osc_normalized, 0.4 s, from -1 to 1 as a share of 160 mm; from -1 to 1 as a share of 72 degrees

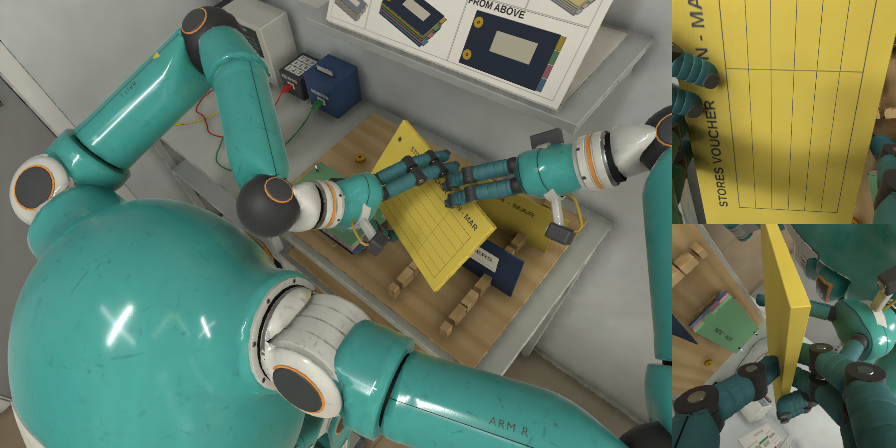R 318 -298 327, -16 83 -53, -63 33 70, 1, tips 0 -10 144, 12 9 147, -12 9 147. L 316 -238 282, 68 -47 -56, -42 38 -83, 126, tips 0 77 145, 12 -77 145, -12 -78 145. Base. Camera -37 -397 786, 44 40 -81, 49 -86 -16

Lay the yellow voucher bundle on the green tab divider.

[0.000, 0.000, 0.000, 0.000, 0.000, 0.000, 1.00, 0.000, 0.000, 0.000, 0.000, 0.000, 0.000, 0.000, 0.000, 0.000, 0.000, 0.000, 0.000, 0.000, 0.000, 0.000, -0.59, 0.000, -0.136, 0.034, 0.000, 0.093, 0.024, 0.000, 0.101, 0.026, 0.000, 0.000, 0.000]
